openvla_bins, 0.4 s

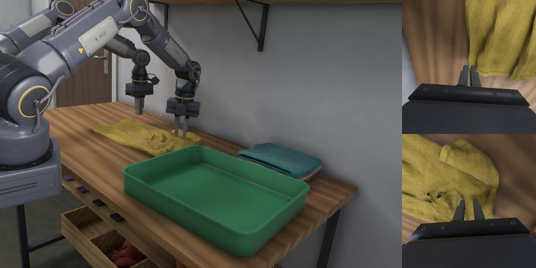R -73 -1 1125, -13 94 30, 98 17 -9, 19. L -261 -94 1341, -8 95 30, -66 18 -73, 5. Base. Camera 392, 8 -95 -30

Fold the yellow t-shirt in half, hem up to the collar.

137 111 130 127 148 125 70 128 128 128 128 128 128 18 128 128 128
